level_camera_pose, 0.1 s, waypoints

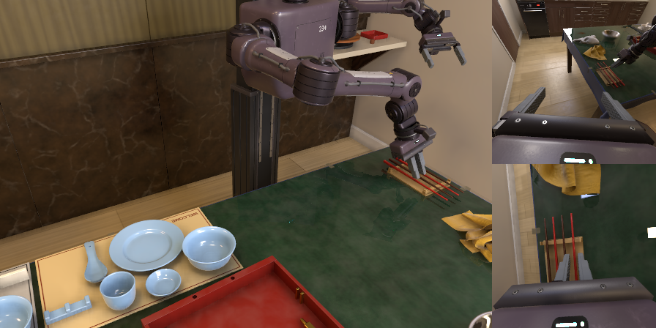R 503 643 995, 38 91 -14, -84 27 -47, 15. L 704 445 1396, 15 50 -85, -99 3 -15, 110. Base. Camera 695, 0 53 85, 100 0 0
R626661499538591486416527453015 L676611599515550415401503485110 B500500500

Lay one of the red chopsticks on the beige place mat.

R626662499 L676611599515550415401504485110 B500499500
